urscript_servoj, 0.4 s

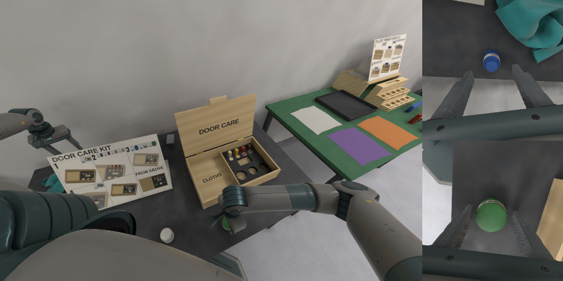R joints 58 11 -104 121 -128 91 -21, 313 29 30, 0 -1 -100, 70 71 -1, 69. L joints 111 102 -130 71 -92 63 -151, 295 882 124, 7 11 -99, -84 54 0, 71. Torso joints 826. Base. Head 22 48. Camera 127 34 749, 62 25 -74, 38 -93 0
servoj([1.0056, 0.1896, -1.8213, 2.1173, -2.2256, 1.5874, -0.3671]) # right
rq_move(117) # right
servoj([1.9317, 1.7850, -2.2687, 1.2441, -1.6020, 1.0999, -2.6345]) # left
rq_move(114) # left
set_torso([0.826])
set_base([0.000, 0.000, 0.0000])
set_head([0.3848, 0.8371])

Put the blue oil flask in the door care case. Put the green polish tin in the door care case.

servoj([1.0015, 0.1915, -1.8257, 2.1119, -2.2321, 1.5815, -0.3712]) # right
servoj([1.9197, 1.7688, -2.3196, 1.2314, -1.5697, 1.0366, -2.6349]) # left
set_torso([0.829])
set_base([0.000, 0.000, -0.0002])
set_head([0.3834, 0.8369])
